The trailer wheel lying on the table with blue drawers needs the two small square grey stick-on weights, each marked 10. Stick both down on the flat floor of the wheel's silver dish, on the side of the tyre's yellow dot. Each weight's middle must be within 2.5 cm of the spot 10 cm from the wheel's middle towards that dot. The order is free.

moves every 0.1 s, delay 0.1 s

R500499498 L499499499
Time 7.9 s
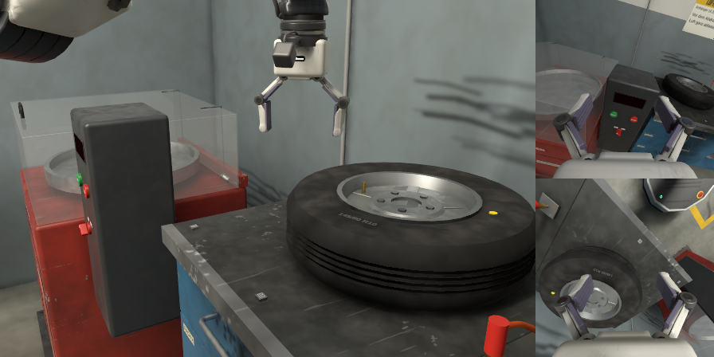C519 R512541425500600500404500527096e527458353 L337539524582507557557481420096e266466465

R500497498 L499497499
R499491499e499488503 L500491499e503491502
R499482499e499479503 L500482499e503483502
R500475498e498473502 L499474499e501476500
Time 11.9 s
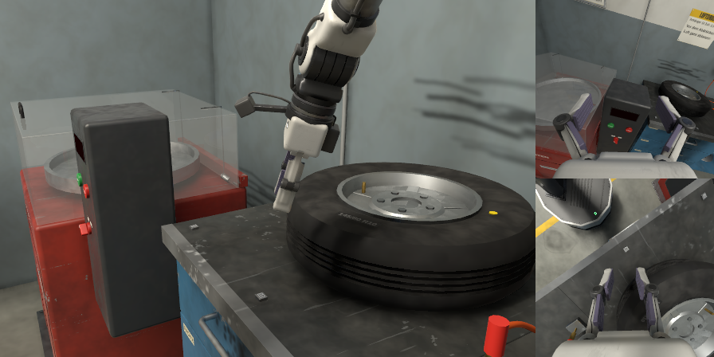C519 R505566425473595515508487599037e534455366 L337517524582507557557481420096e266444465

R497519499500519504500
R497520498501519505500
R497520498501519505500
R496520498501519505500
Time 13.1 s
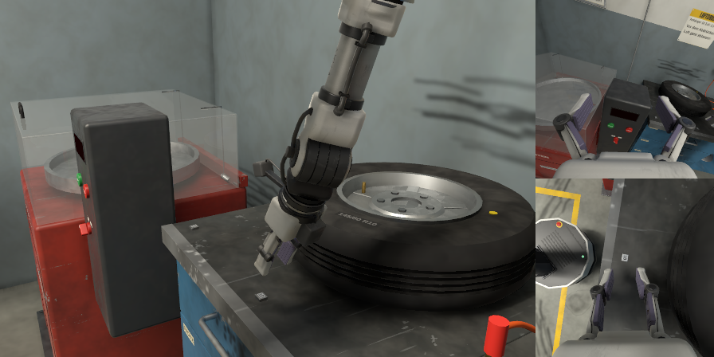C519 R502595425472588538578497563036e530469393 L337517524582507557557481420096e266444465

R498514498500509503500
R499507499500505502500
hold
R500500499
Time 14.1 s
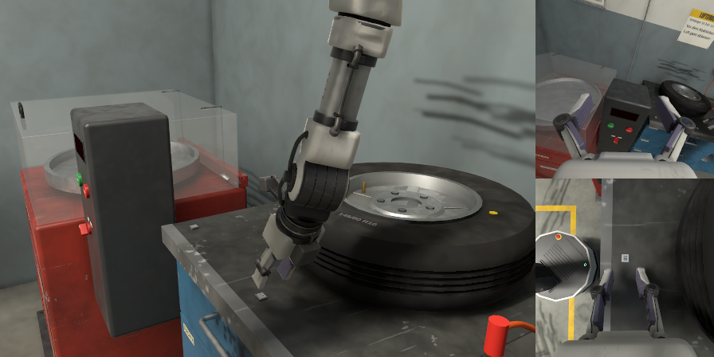C519 R501600424473587541584501554037e528475400 L337517524582507557557481420096e266444465

hold
hold
R495503506501501500500
R490508513
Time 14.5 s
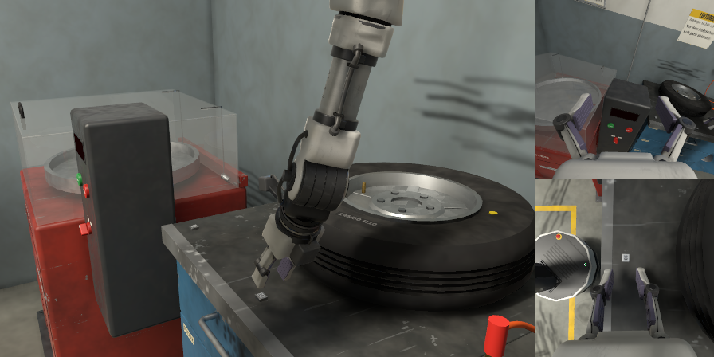C519 R501600424473587541585501553036e528475399 L337517524582507557557481420096e266444465

R487513518500502500500
R488517519
R491519515500502499500
R494519508501502499500
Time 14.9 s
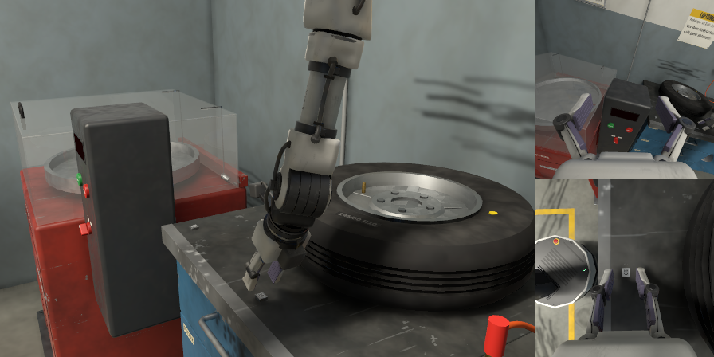C519 R497606432474587542586501552037e521480412 L337517524582507557557481420096e266444465

R497515503
R499512500
R500509499
R500507499 L500499499
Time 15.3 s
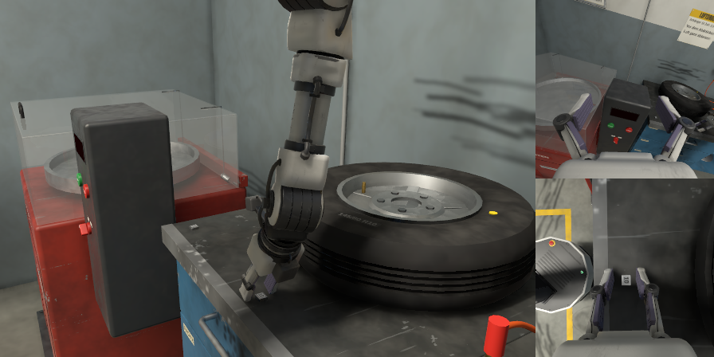C519 R495612433475587543586500550037e515487419 L336517524582507557557481420096e266444465

R500505499
hold
hold
hold
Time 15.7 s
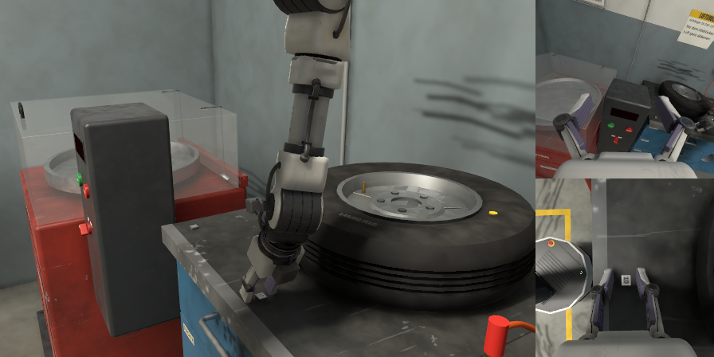C519 R495612433475587543586500550037e515488419 L336517524582507557557481420096e266444465

hold
R500501499
R500497499499500500492
hold
hold
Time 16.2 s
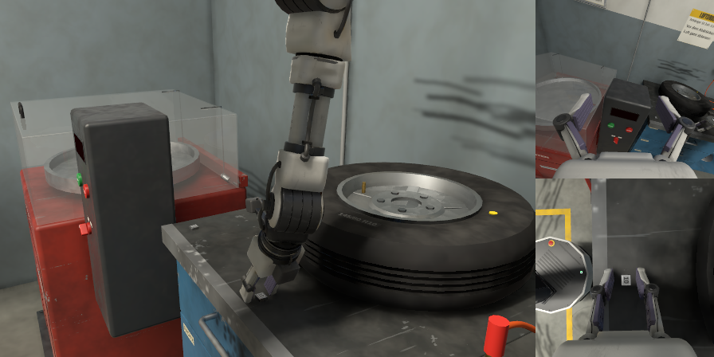C519 R495612433475587543586500550033e515487419 L336517524582507557557481420096e266444465

hold
R499498499
R500499499501500500471
hold
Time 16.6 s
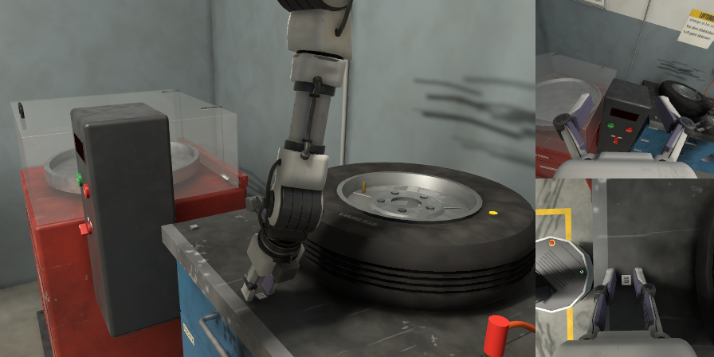C519 R495612433475587543586500550029e515487419 L336517524582507557557481420096e266444465

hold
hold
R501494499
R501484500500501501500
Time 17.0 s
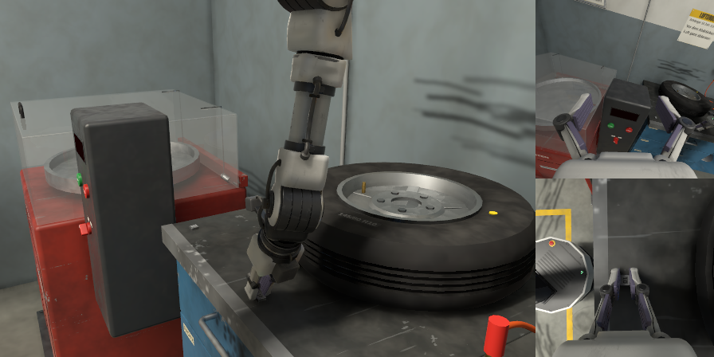C519 R495612433475587543586500550015e515487419 L336517524582507557557481420096e266444465

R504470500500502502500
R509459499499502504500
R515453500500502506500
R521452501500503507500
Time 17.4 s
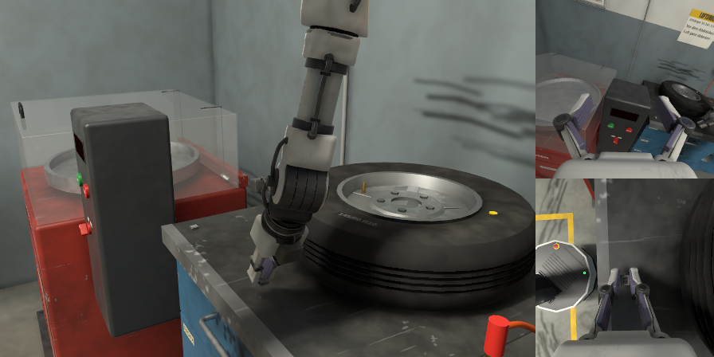C519 R497601433474586543588502548016e522477411 L337517524582507557557481420096e266444465

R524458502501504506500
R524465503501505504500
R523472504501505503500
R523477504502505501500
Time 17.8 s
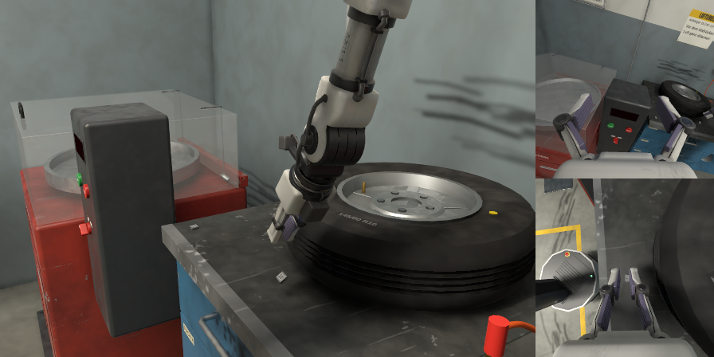C519 R506584434469584546589509544009e531464388 L337517524582507557557481420096e266444465

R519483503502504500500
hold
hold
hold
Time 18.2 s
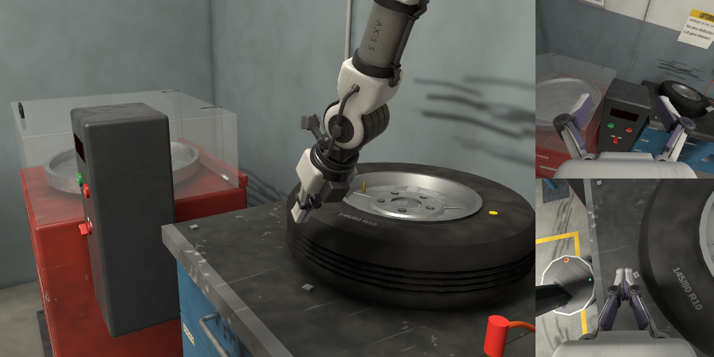C519 R513578436471582549592509539000e534462376 L337517524582507557557481420096e266444465

R499500499500501500500
R499502497500502500500
R498504496501504501500
R498506496501505501500
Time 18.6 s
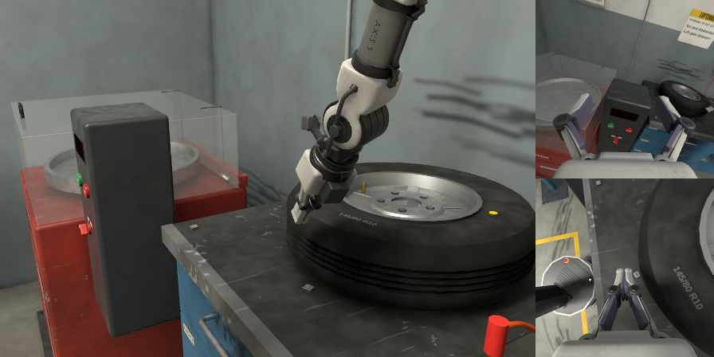C519 R513578436472582549592509538000e534462376 L337517524582507557557481420096e266444465

R498508496501507501500
R498509496501508501510
R498510495501510500508
R497511494502512500515
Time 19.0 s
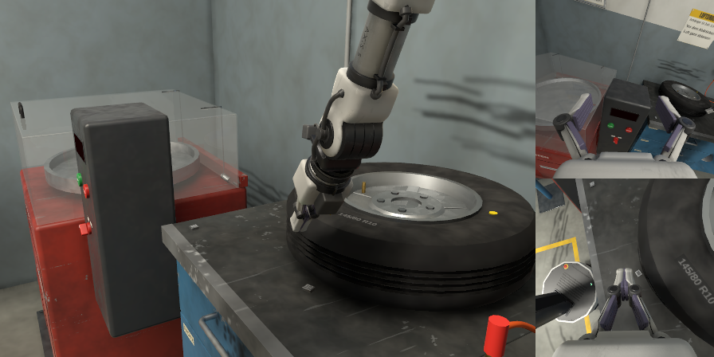C519 R513582434475581553595511530000e534464378 L337517524582507557557481420096e266444465

R497513494502515499500
R498515494502518498521
R500519493502523496500
R500523492502526495500
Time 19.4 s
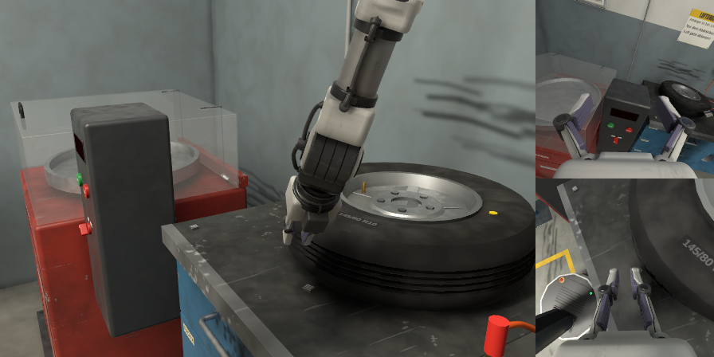C519 R512587433487580559599509510027e533468385 L337517524582507557557481420096e266444465

R501526492502528494500
R502525493502527495500
R502521494502522496500
R501516495502516496503
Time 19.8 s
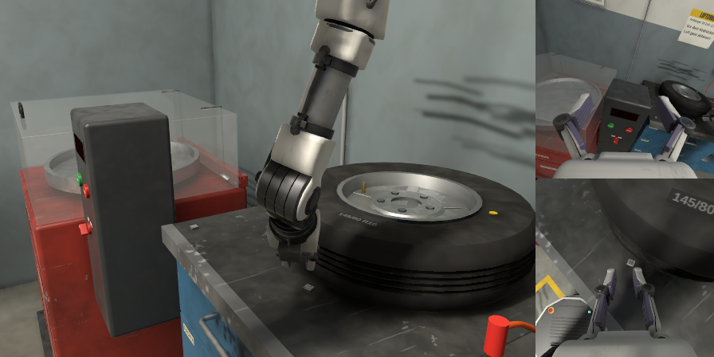C519 R512597430514578561597503474027e525480405 L337517524582507557557481420096e266444465

R500509497501509498503
hold
hold
hold
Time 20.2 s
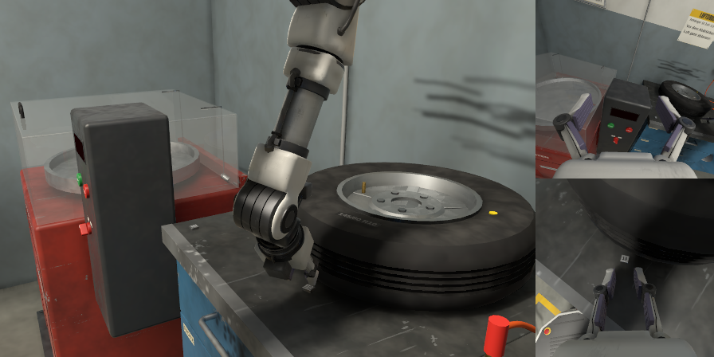C519 R513602429525577559592500460030e519487414 L337517524582507557557481420096e266444465

hold
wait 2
R501500500
hold
hold
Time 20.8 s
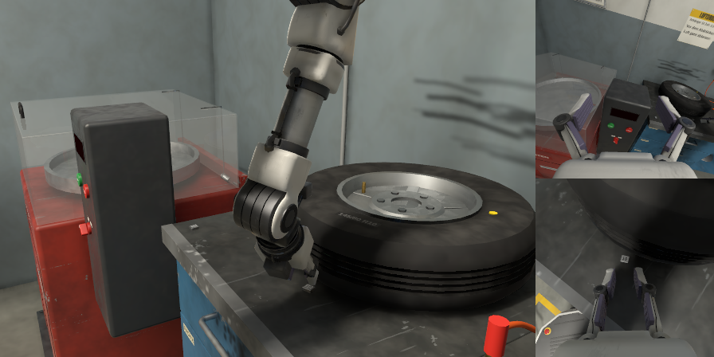C519 R513602429525577559592500460030e519486414 L337517524582507557557481420096e266444465

hold
R501502503505500498470
R503506507509500496500
R503508509513500494500
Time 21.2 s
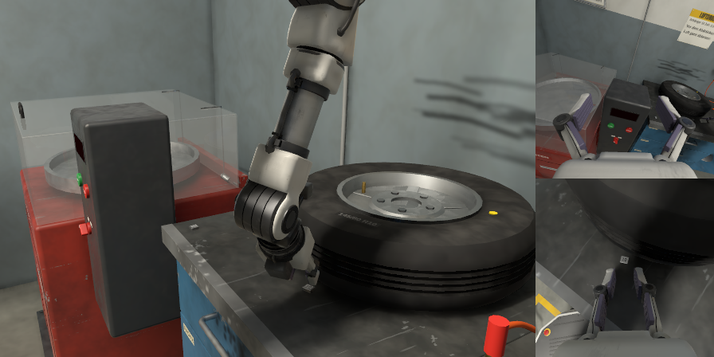C519 R513602429526575560592500460029e518488415 L337517524582507557557481420096e266444465

R503508509515499493500
R503508509517499493500
R503508510517499493500
R502508509515500493500
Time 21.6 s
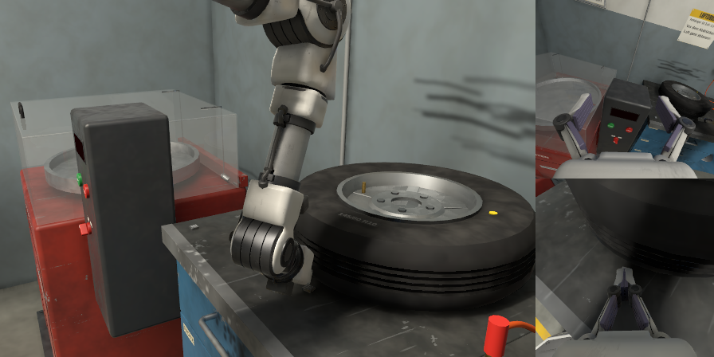C519 R515606434531559574592500461000e511501419 L337517524582507557557481420096e266444465

R502509509513500494500
R502508506508500497500
R501507504504500499500
R501506501
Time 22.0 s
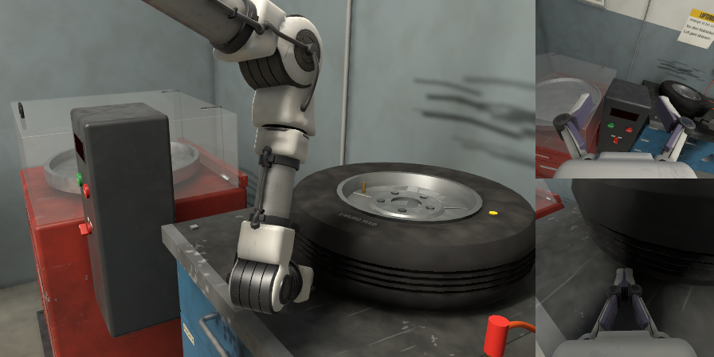C519 R516610438534543583592500462000e503513420 L336517524582507557557481420096e266444465

R501505500
hold
R500501499
hold
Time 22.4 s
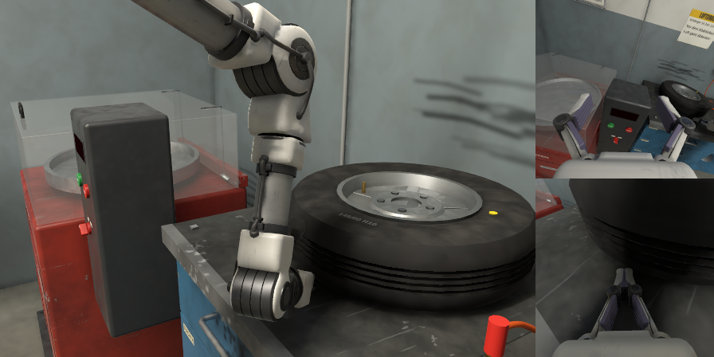C519 R516611438535542584592500462000e502516420 L336517524582507557557481420096e266444465

hold
R500501497499499500500
R500501494499497500500
R501502490499496500500
R502501486500495500500
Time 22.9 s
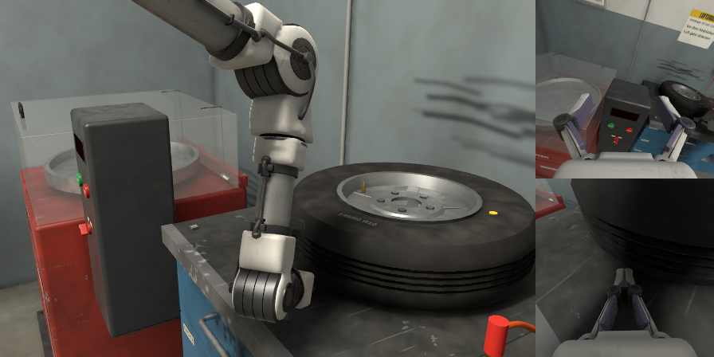C519 R516611437533542585593500464000e503516419 L336517524582507557557481420096e266444465

R502501483499493500500
R502501482499492500500
R503501481499492500500
R503501481499491501500
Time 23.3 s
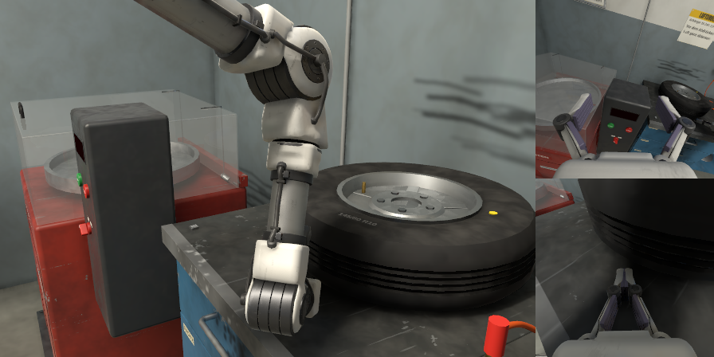C519 R516611432525542587596500473000e507516414 L336517524582507557557481420096e266444465

R502501483499492501500
R502501484500493500500
R502500489500495500500
R501499492499497500500
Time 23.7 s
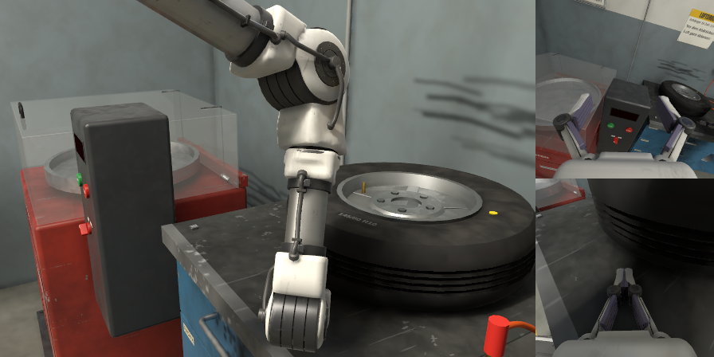C519 R517612425516542589599500483000e511517408 L337517524582507557557481420096e266444465

R500495497496499501500
R500491499492501501500
R500489501487503502500
R499489501484505503536
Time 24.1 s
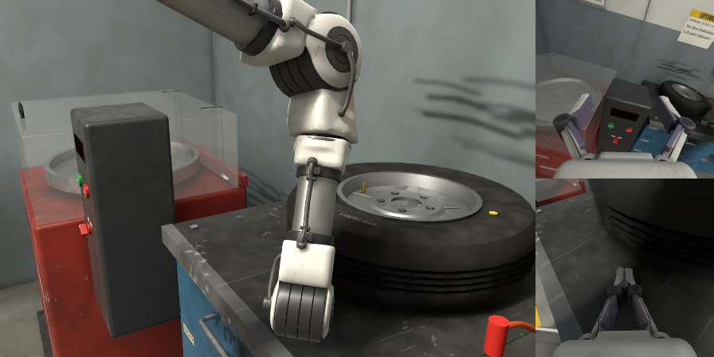C519 R518610424515549586599500483000e514513406 L337517524582507557557481420096e266444465

R499490500483506504500
R499491500482507504500
R499494500482507505500
R499495500482506505500
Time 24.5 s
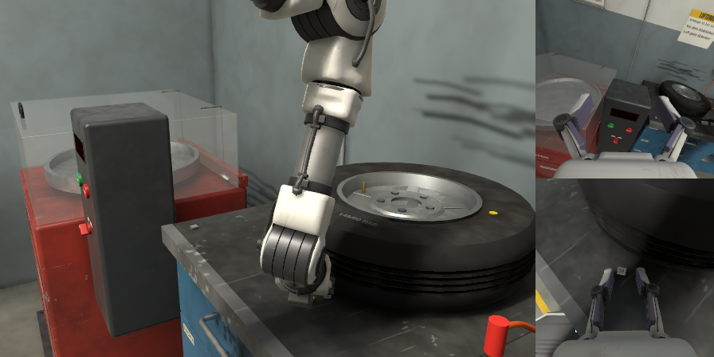C519 R517606425519569570597500474036e521496407 L337517524582507557557481420096e266444465

R500497500483506505500
R500497501485505505500
R500498501490503504500
hold
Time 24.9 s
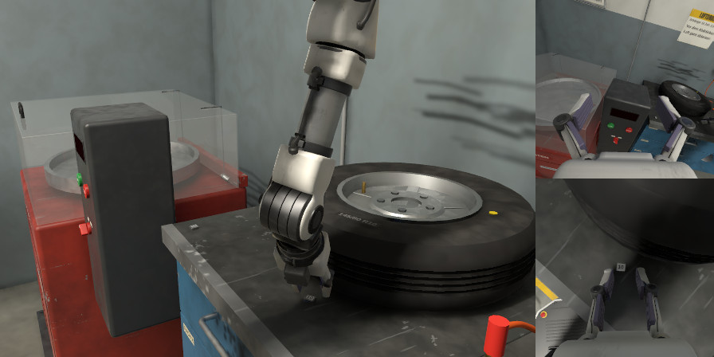C519 R517605425518584551594500467036e523484408 L337517524582507557557481420096e266444465

hold
hold
R500504507501503499500
R500508515501506499500
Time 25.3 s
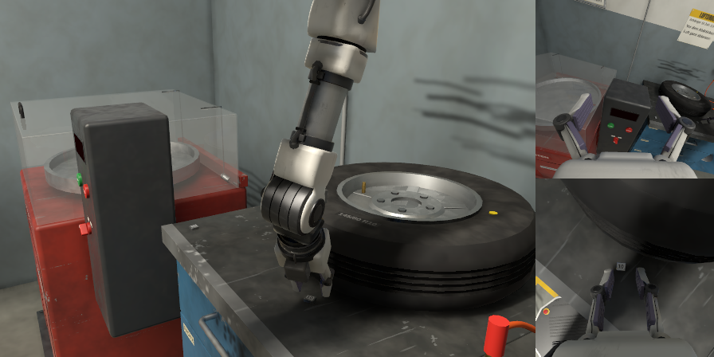C519 R517605425518585550594500466036e523483408 L337517524582507557557481420096e266444465

R499511516501507500500
R499512511501506500500
R500511504
R500508500501501499500
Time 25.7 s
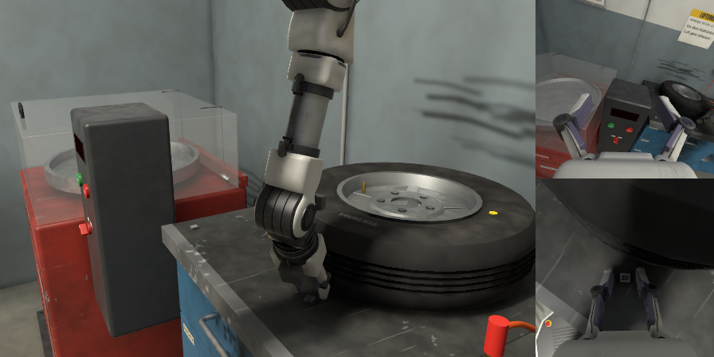C519 R517610431522584549591500458036e517487417 L337517524582507557557481420096e266444465

R500505498
hold
hold
hold
R500499499500500500493
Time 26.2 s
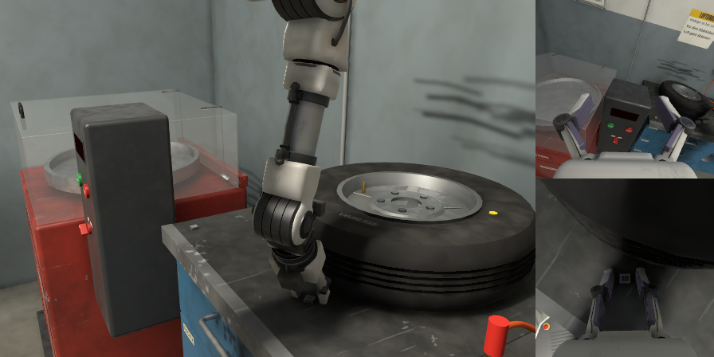C519 R517612431523584550591500458036e515490418 L337517524582507557557481420096e266444465

R500498499
hold
hold
hold
R500499500500500500471
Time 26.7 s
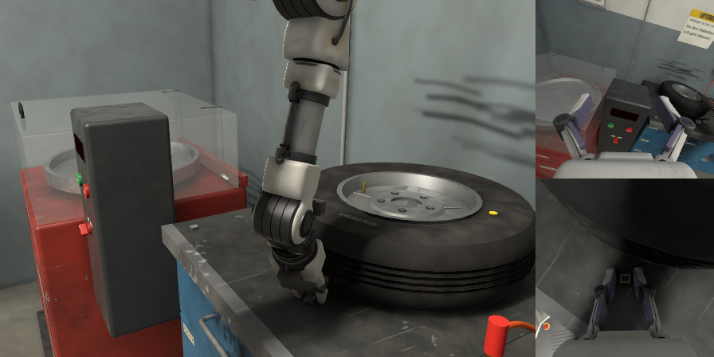C519 R517612431523584549591500458029e515490418 L337517524582507557557481420096e266444465

hold
hold
R500500499
R500495499
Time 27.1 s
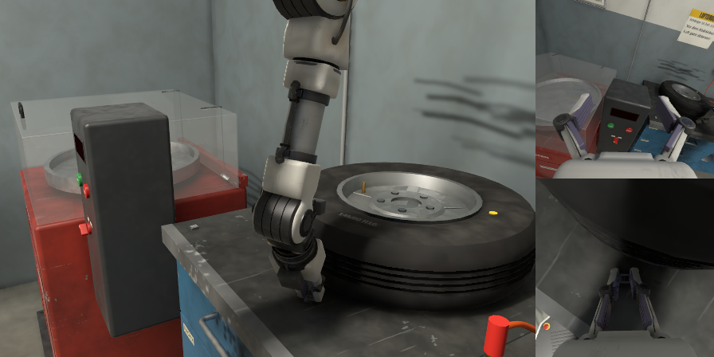C519 R517612431523584549591500458017e515490418 L337517524582507557557481420096e266444465

R500485499
R500471498502499499500
R500458497504498497500
R502449496506498495500
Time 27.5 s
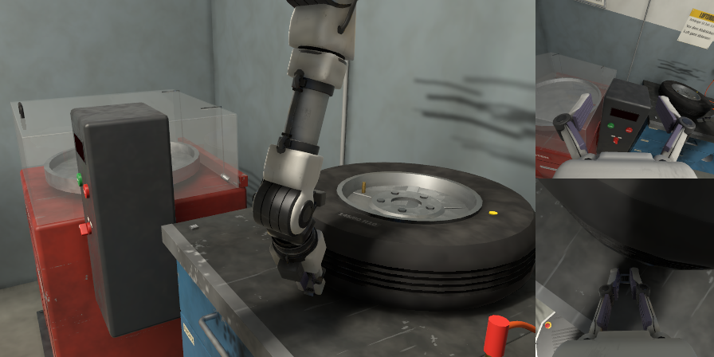C519 R517606431523583550591500458017e518484415 L337517524582507557557481420096e266444465

R504445494508498493500
R510446494509499492500
R518452496509500491500
R530461501508500490500
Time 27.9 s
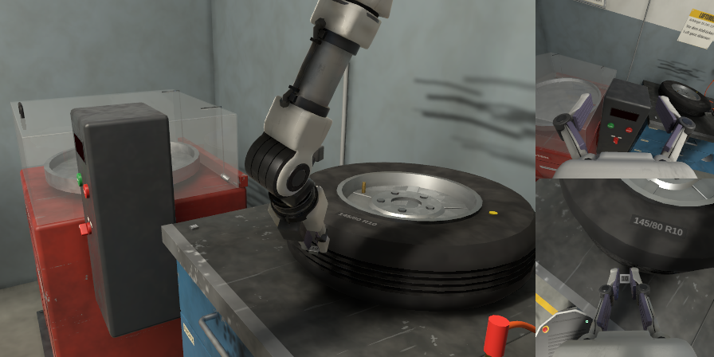C519 R519585429529576558592495460017e530470394 L337517524582507557557481420096e266444465

R541472508507500489500
R548482515505499492500
R551490521501497495500
R549495523499494500500
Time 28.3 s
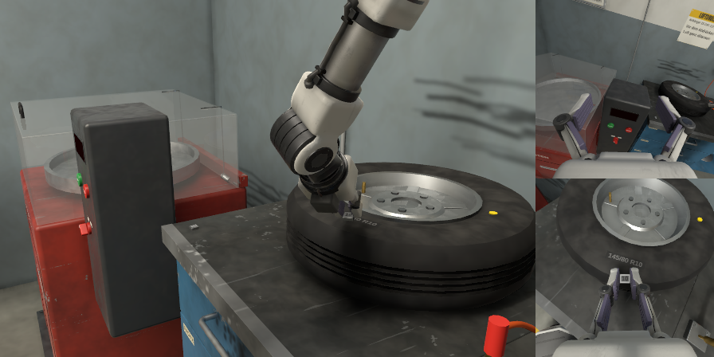C519 R534573432538567564591487460017e535467369 L337517524582507557557481420096e266444465

R546497524498491504500
R540498520497490506500
R533499516496491505500
R525499512496494504500
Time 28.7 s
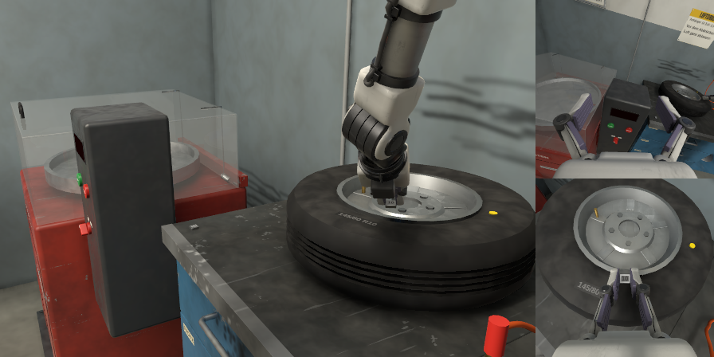C519 R553572442528569567595490471017e535464370 L337517524582507557557481420096e266444465

R520499510496496502500
R517500509497496501500
R516500509497497501500
R516500509497497501500
